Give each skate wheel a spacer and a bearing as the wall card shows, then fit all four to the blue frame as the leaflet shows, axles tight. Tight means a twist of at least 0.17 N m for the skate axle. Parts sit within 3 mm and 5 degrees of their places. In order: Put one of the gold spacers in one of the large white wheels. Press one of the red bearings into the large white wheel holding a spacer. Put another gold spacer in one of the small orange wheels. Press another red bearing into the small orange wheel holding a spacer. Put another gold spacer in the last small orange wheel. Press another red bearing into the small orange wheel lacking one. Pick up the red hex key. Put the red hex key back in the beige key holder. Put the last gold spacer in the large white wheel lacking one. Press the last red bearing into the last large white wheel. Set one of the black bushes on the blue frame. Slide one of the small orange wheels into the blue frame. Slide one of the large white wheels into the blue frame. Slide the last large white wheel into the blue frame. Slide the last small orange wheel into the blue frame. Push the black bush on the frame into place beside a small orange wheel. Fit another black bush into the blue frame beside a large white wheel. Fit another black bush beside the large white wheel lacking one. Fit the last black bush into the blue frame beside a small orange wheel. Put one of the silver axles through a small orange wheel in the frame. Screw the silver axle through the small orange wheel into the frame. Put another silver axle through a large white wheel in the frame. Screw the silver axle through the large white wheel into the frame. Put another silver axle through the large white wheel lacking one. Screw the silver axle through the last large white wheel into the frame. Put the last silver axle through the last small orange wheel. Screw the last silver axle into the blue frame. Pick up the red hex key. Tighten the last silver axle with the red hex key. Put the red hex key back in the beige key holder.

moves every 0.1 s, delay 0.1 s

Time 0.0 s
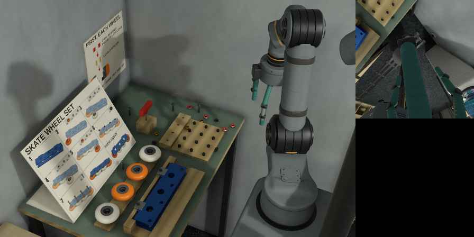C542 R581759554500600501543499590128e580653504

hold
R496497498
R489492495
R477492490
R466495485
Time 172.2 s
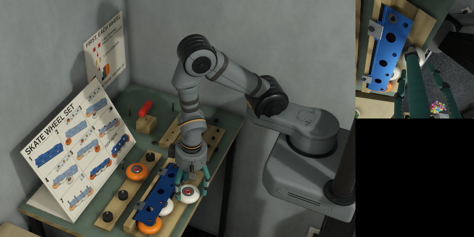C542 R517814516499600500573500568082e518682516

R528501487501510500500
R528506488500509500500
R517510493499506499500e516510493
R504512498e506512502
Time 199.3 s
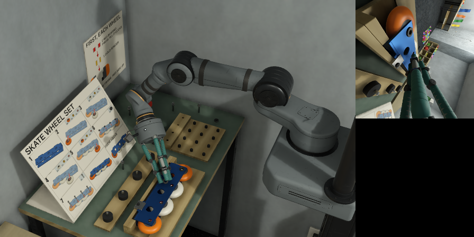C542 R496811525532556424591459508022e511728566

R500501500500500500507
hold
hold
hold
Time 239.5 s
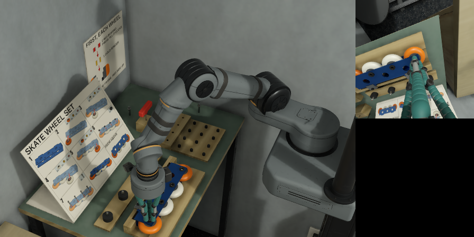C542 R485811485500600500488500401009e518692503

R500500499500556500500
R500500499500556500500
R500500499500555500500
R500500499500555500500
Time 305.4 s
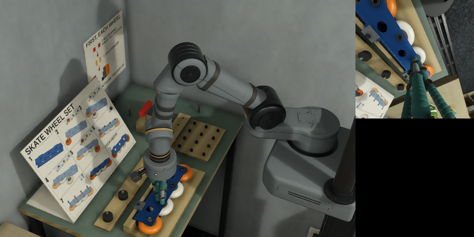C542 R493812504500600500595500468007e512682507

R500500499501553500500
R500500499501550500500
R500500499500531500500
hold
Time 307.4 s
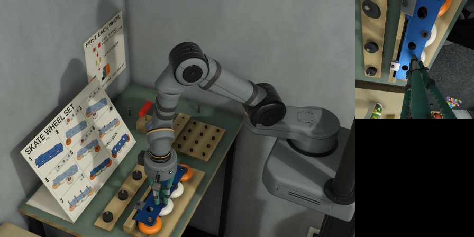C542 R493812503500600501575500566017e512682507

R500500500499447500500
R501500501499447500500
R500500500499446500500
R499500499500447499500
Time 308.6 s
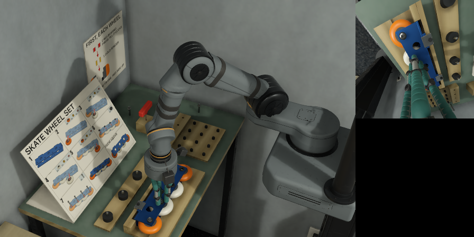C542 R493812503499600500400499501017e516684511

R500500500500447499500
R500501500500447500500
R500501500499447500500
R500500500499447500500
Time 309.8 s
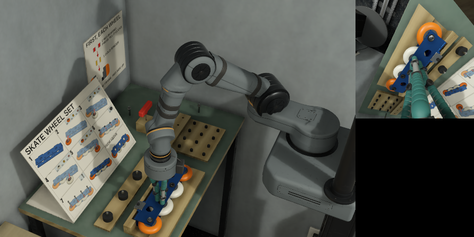C542 R493812504499600500429499429009e517684512

R500500500500554500500
R500500500500554500500
R500500500500554499500
R500500500500553499500
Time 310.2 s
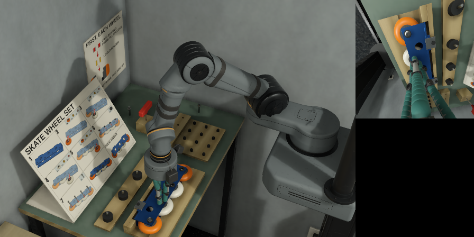C542 R493812504499600500400499493008e516684511

R500500500500553500500
R500500500501553500500
R500500500501554500500
R500500500500554500500
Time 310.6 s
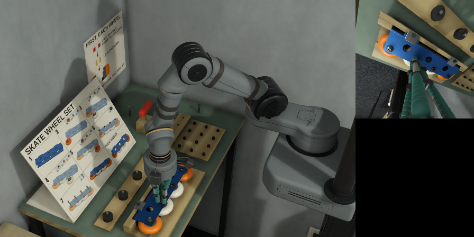C542 R493812504500600501433500574008e515684510

R500500500500554501500
R500500499500554501500
R500500499500553500500
R500500499500553500500
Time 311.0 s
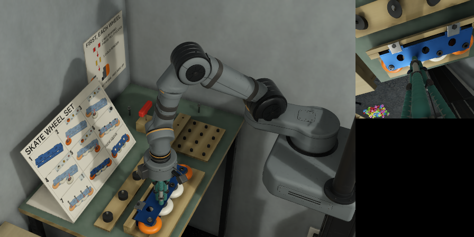C542 R493812504500600500508500600008e514683509

R500500500500553500500
R500500499500554500500
R500500499501554500500
R500500499501553500500
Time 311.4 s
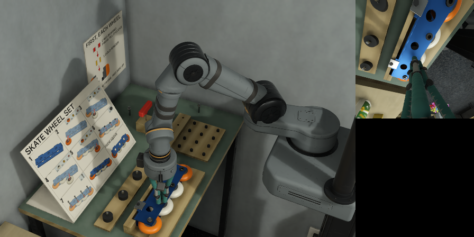C542 R493812504500600500577500564008e513683509

R500500499500553500500
R500500499500554500500
R500500499500554500500
R500500499501553500500
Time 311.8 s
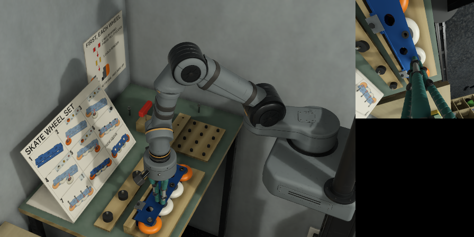C542 R493812504500600500599500488008e512682508

R500500499501553500500
R500500499500554500500
R500500499500550500500
R500500499500531500500
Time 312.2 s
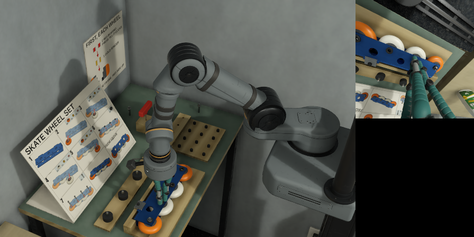C542 R493812504500600500561500421008e511682507

R500500499500511500500
hold
hold
R500499499500499500510
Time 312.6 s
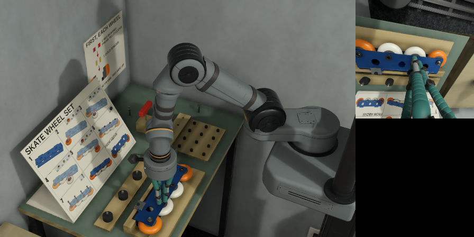C542 R493812504500600500545500411008e511682506

R500499499500495500508
R500500499500477500500
R500500500500458500500
R500500501500449500500
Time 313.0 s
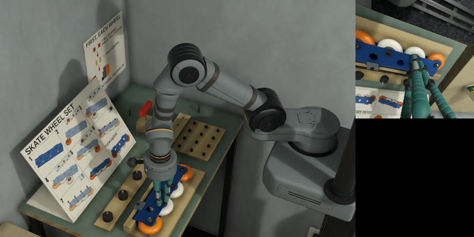C542 R493812503500600500564500423017e511682506

R500500501499447500500
R500500500499447500500
R500500500500447500500
R500500500500446500500
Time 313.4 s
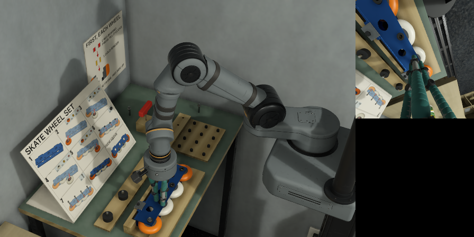C542 R493812504500600500598500482017e512682507

R501500500500446499500
R501500500499447499500
R500500500499447500500
R499500501499447500500
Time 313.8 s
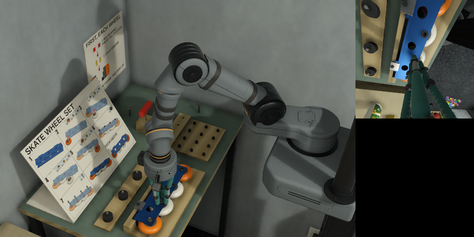C542 R493812503500600500575500567017e512682508

R500500500500447500500
R500500500500447500500
R500500500500446500500
R500500500500447499500
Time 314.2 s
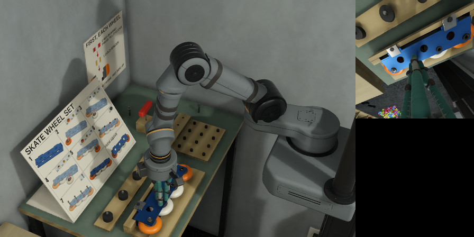C542 R493812504500600501504499600017e513683509

R500500500500447499500
R500500500499447500500
R500500500499447500500
R500500500500446500500
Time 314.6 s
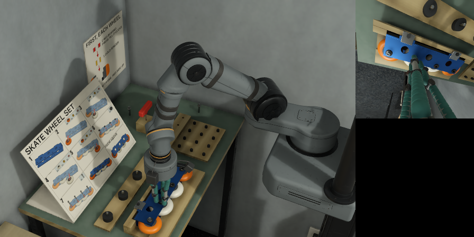C542 R493812504500600500431500573017e514683510

R500500500500446500500
R500500500500447499500
R500500500500447499500
R500500500499446500500
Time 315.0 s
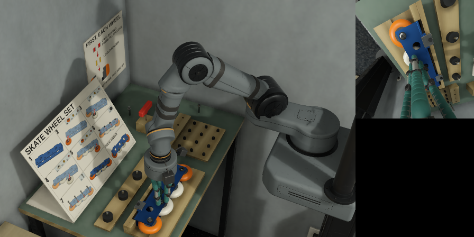C542 R493812503500600500400500501017e515684510

R500500500499446500500
R500500500500447500500
R500500500500447500500
R500500500500446500500
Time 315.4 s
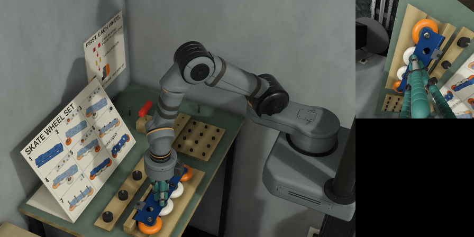C542 R493812503500600500430500429017e516684512

R500500501500450500496
R500500500500467500500
R500500500500490500485
R500501500500518500500
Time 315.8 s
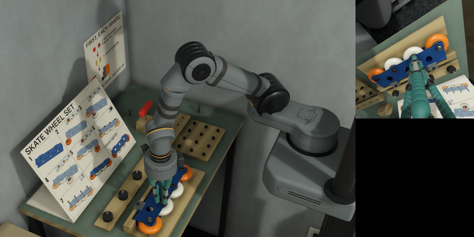C542 R493812504500600500482500402012e517685512

R500501500500542500500
R500500500500552500500
R500500500500554500500
R500500500500554500500
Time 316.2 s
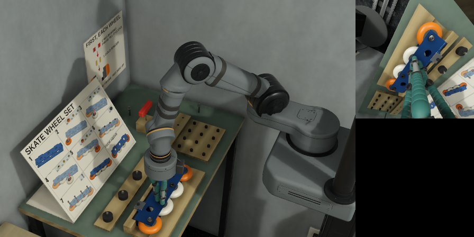C542 R493812504499600500429500429009e516684512

R500500500500554500500
R500500499500554500500
R500500499500554500500
R500500499500554500500
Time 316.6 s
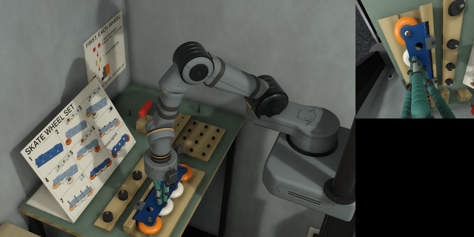C542 R493812504499600500400499503008e516684511

R500500500500554500500
R500500500500554500500
R500500500500554500500
R500500500500553500500
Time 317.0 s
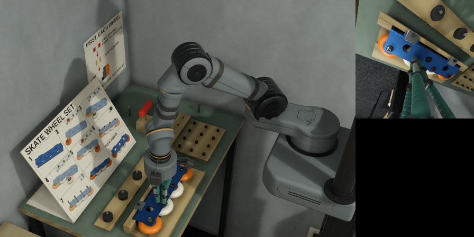C542 R493812504500600501433500574007e515683510

R500500500500553500500
R500500500500554500500
R500500500500554500500
R500500500501554500500
